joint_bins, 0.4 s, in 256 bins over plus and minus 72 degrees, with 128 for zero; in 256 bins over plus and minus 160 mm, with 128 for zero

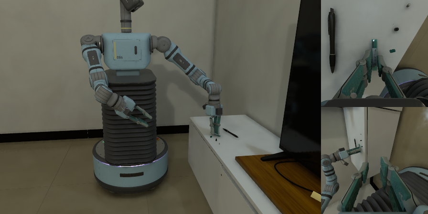R joints 49 -13 43 -135 97 4, 460 75 584, -22 78 -59, 6 -59 -80, 26. L joints -2 48 89 46 -83 24, 321 460 450, 9 3 -100, 41 -91 1, 11. Torso joints 37. Camera 1545 0 963, -95 12 -28, 13 99 0

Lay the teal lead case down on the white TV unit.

128 128 127 128 128 128 55 129 127 126 126 128 127 0 128
